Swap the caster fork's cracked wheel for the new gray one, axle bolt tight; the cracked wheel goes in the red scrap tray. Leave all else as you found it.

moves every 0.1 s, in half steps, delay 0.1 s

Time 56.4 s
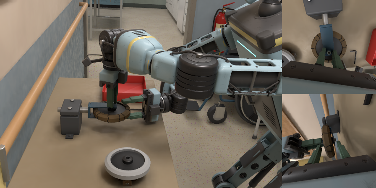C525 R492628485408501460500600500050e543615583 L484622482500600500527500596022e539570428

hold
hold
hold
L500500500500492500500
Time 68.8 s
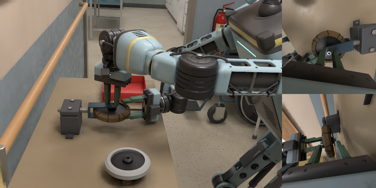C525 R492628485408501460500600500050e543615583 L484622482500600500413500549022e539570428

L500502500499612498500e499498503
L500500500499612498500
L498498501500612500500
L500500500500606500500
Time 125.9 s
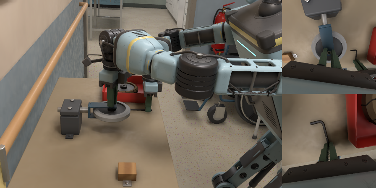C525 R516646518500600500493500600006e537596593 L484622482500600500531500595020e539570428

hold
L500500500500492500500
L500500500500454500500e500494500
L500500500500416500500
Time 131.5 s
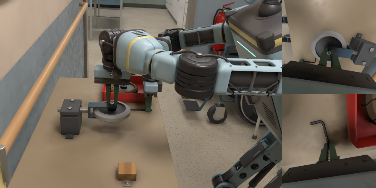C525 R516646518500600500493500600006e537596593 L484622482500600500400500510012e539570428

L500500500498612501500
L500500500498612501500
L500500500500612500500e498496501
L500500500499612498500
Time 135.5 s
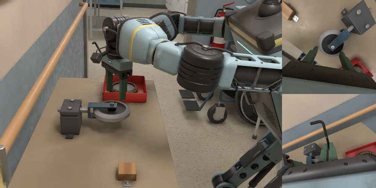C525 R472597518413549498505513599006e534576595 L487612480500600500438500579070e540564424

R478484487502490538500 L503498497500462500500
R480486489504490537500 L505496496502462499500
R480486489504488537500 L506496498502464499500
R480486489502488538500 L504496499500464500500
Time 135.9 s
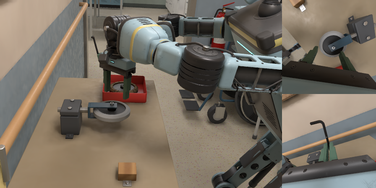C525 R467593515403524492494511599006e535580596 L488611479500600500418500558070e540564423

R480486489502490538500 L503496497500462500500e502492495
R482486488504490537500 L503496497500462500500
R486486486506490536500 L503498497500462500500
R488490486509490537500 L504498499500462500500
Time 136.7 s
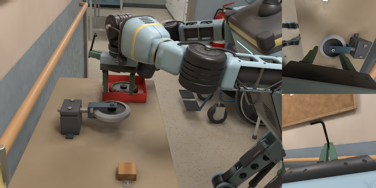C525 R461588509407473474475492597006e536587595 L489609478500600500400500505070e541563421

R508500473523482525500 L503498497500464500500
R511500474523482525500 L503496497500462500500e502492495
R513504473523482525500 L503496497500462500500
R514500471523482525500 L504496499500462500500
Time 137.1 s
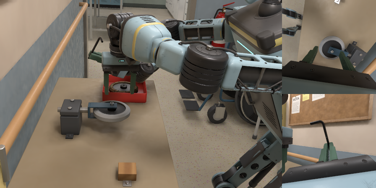C525 R462588503418462457466471590006e535586595 L490609477500600500403500477070e541562420

R512500471522484528500 L504496499500462500500
R513502473522484528500 L505496496500462500500
R513506473522484528500e495486487 L505496496500462500500
R512508476524486527500e492482486 L504496499500464500500
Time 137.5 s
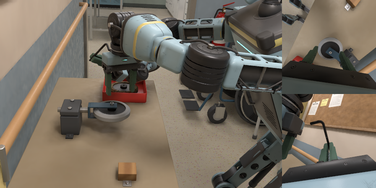C525 R465588497433455440464450578006e535584594 L491608477500600500413500450070e541562419

R508510477526490526500e493480488 L504498499500464500500
R505516481529492523500 L503500497500462500500
R501514482532494520500 L503494497500462500500
R503526481537496517500 L502492499502466499500e503490497
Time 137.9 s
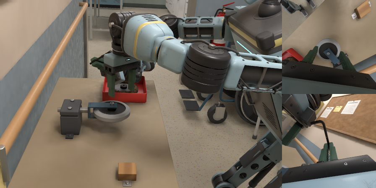C525 R466590493447456427469430565006e533580592 L492608476500600500430500428070e542562418

R503528481538498519500 L501492502500472500500
R502526484538498519500 L501494502498480501500
R496522491535498516500 L503500501500486500500
R496522491535496516500 L502500499500492500500
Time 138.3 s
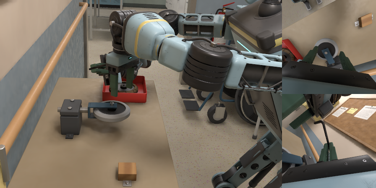C525 R467595489454470416478412543005e533575591 L492607476500600500448500415070e542560417

R498524490535496518500
R497524493533494519500e496468484
R497524493531494518500e497476486
R497524493528492517500e498490490
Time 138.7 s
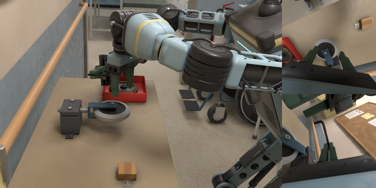C525 R466600488460487409490402518005e532569589 L492606476500600500451500413070e542560417

R498530494525494514500
R499532496515496509500
R501534497506498504500
R502522499
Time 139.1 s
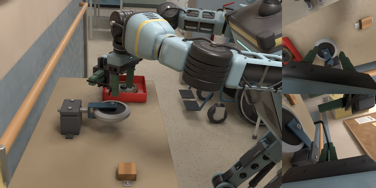C525 R466606486465499406500400501005e532568587 L492607476500600500451500413070e542560417

hold
R500500500
hold
hold
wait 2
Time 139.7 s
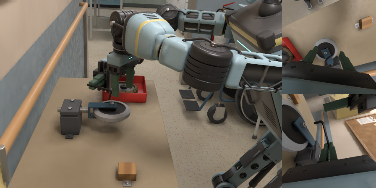C525 R466609486465500406500400500005e531570586 L492607476500600500451500413070e542560417

R500502500502498499500
R499504498502496499500
R501508497504494499500
R501510497504492499500
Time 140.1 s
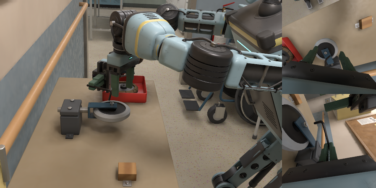C525 R466610486467501406500400499005e531569585 L492606476500600500451500413070e542560417

R500508500504494499500e499504496
R502506499504496499500e497508499
R500502500502498499500e500502500
Re499502498
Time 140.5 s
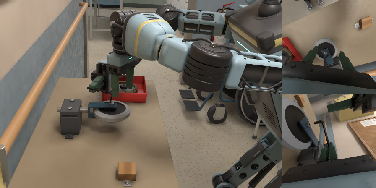C525 R466612486471504404499400497005e531570584 L492606476500600500451500413070e542560417

hold
hold
hold
R501504502
R501508502500498500500
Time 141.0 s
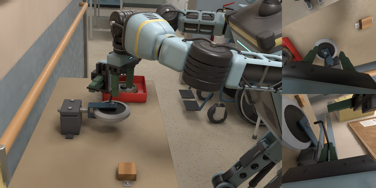C525 R466612486471504404499400497005e531570584 L492607476500600500451500413070e542560417

R501508502
R502504499
R500504500
R499502498
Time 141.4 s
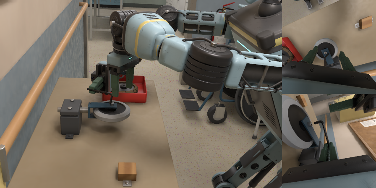C525 R466613486472504404499400496005e531571584 L492607476500600500451500413070e542560417

hold
R499500498
R499500498
hold
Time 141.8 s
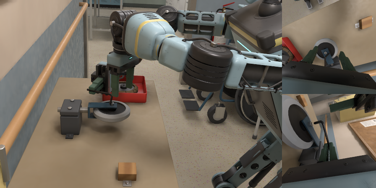C525 R466613486472504404499400496005e531571583 L492607476500600500451500413070e542560417

R500502500500502500500
R501502504500506500500
R501502508498510501500
R503502507500510500500
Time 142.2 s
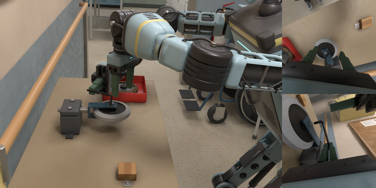C525 R466614486470504405499400496005e531571584 L492607476500600500451500413070e542560417

R502504506500508500500
hold
hold
hold
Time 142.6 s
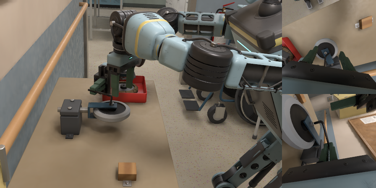C525 R467614487465503406499400497005e532573587 L492606476500600500451500413070e542560417

hold
R500492500
R500486500504498499500
R499488498509498496500
R499496496513498495500
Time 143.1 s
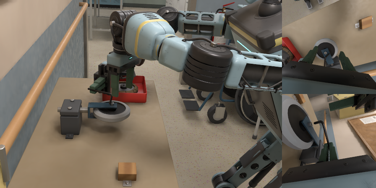C525 R466613487465504406499400496005e532572588 L492607476500600500451500413070e542560417

R499498496519496493500
R499498498524496490500
R500498496529494491500e501438470
R500500496530494490500e503440464
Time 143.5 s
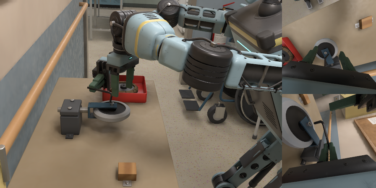C525 R466612486468518407494402483005e531562584 L492607476500600500451500413070e542560417

R499498496529494491500e503446460
R497496499526496490500
R500502500522496491500e506460461
R499498498519498494500
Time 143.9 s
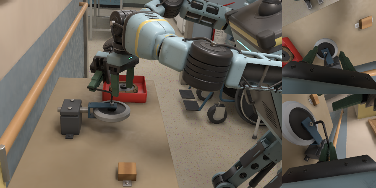C525 R466612486474540412488408462005e532550576 L492607476500600500451500413070e542560417

R500500500513498495500
R500498500509498496500e502492488
R500500500
hold
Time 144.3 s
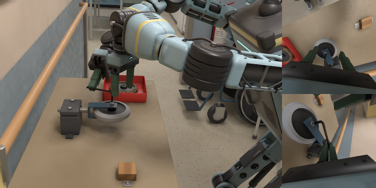C525 R466612486478550416485413452005e533545571 L492606476500600500451500413070e542560417

hold
hold
hold
R501504504500502500500
R502508506
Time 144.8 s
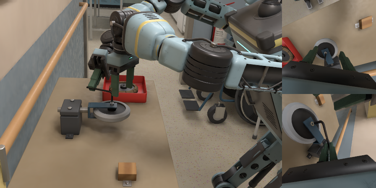C525 R466612486478550416485414452005e533546571 L492606476500600500451500413070e542560417

R501506504
R499504503
R498504501
R499504498
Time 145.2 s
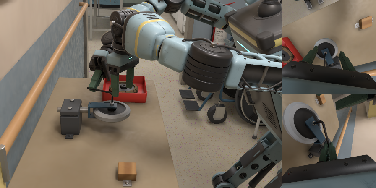C525 R466613486477550417485414452005e533546572 L492606476500600500451500413070e542560417

hold
hold
R499500498
R499500496
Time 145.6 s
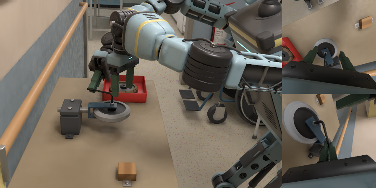C525 R466613486477550417485414452005e533546572 L492607476500600500451500413070e542560417

R500502500500502500500
R501504504500506500500
R503504507500510500500
R503504507500510500500
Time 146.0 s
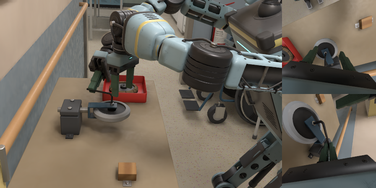C525 R466614486475550417484413453005e533546572 L492606476500600500451500413070e542560417

R502504506500506500500
hold
hold
hold
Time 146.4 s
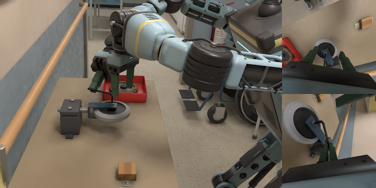C525 R466614487472550418481413454005e533546575 L492607476500600500451500413070e542560417

R498502494501492502500
R497502493501486502500
R498502494503490501500
R499502498503496501500
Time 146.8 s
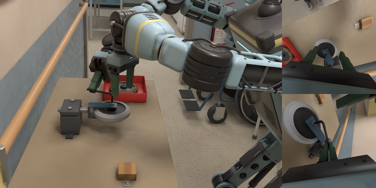C525 R466614486477550416484413453005e533547573 L492607476500600500451500413070e542560417

hold
hold
R501500502
R501500504
R501500502
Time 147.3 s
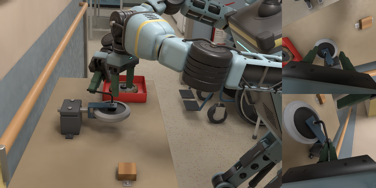C525 R466614486477550417484413452005e533547572 L492606476500600500451500413070e542560417

hold
R500500500
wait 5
R500502500
R500504500500502500500
hold
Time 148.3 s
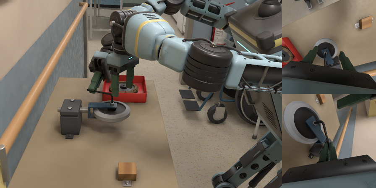C525 R466614486477550417485413452005e533547572 L492606476500600500451500413070e542560417

R500504500
R500504500
hold
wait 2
R501504504501506502500
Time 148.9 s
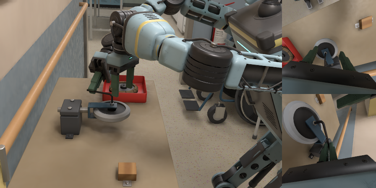C525 R466614486476550417484413453005e533547572 L492606476500600500451500413070e542560417

R503504507501510502500
R504504509503512501500
R504506509502512499500
R504506511502514499500
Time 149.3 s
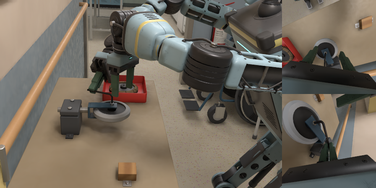C525 R466614487471549418481413454005e533547575 L492607476500600500451500413070e542560417

R504506511502514499500
R505504507
R504504505
hold
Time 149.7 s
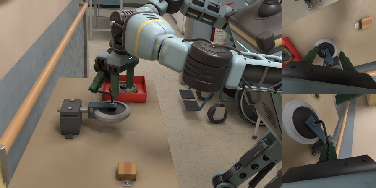C525 R467615488464550421477413456005e534547579 L492607476500600500451500413070e542560417

hold
R502502499503496503500
R501500497506490504500
R500500496506488504500
R501500493506488504500
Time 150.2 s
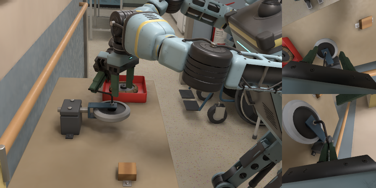C525 R467614488466550421480414454005e534546578 L492607476500600500451500413070e542560417

R500500494504488505500
R500500494501490504500
R502502499500498500500
R502502506500504500500
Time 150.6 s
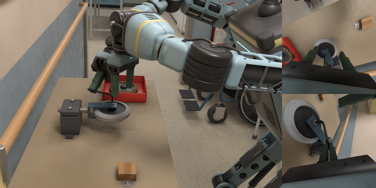C525 R466614487470551419485414451005e533545574 L492606476500600500451500413070e542560417

R502502506500504500500
R501502504500502500500
hold
hold
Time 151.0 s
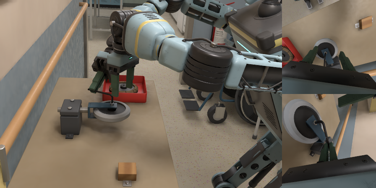C525 R467614487468551420484414452005e534546576 L492606476500600500451500413070e542560417

R502502499502500499511
hold
hold
hold
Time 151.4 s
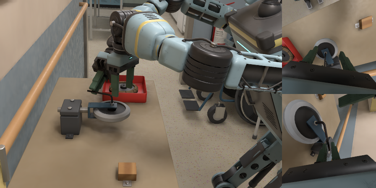C525 R467615487468551420483414452016e534546575 L492607476500600500451500413070e542560417

R500498500498498501500
R497500499489498504500
R497502497477500507500
R495502498473502509500
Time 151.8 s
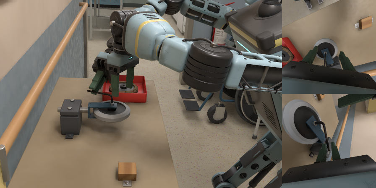C525 R467615487468546417485411456016e533548577 L492606475500600500451500413070e542560417

R496500500471502509500
R497498499472500511500
R497500499472500511500
R496500500471500509500
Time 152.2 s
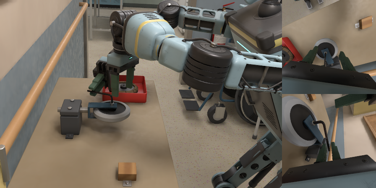C525 R466614486465526410492403475016e532566588 L492606476500600500451500413070e542560417

R496502500473500509500
R497500499473500509500
R499498498473502509500
R498500501483502505500
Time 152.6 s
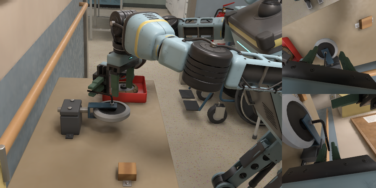C525 R465614486463506407498400495016e533582591 L492606476500600500451500413070e542560417

hold
hold
R502502499
hold
hold
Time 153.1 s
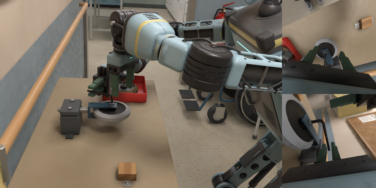C525 R465614486463500407500400500016e534587591 L492606476500600500451500413070e542560417

R500500500500500500484
hold
hold
hold
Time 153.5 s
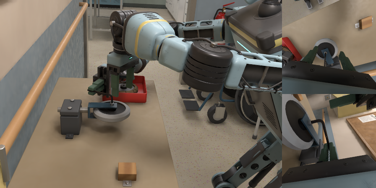C525 R465614486463500407499400500006e534587591 L492606476500600500451500413070e542560417

hold
R501504502501504502500
R502506506501508502500
R503506507500514500500
R504506509501516502500
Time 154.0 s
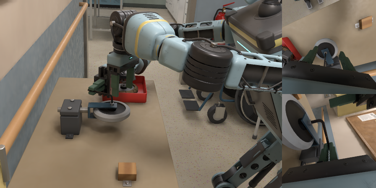C525 R465614487459499409499400501006e535589593 L492606476500600500451500413070e542560417

R507506512503518501500
R507508512503520501500
R513506506503518501500
R513508510502518499500
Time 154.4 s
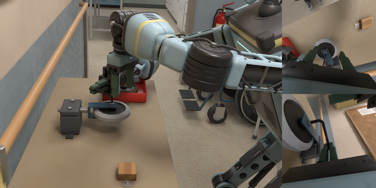C525 R466614489446499416500400501006e542604596 L492607476500600500451500413070e542560417

R510510513502512499500e551582482
R507510512e526534494
Re507504506
Re501500508
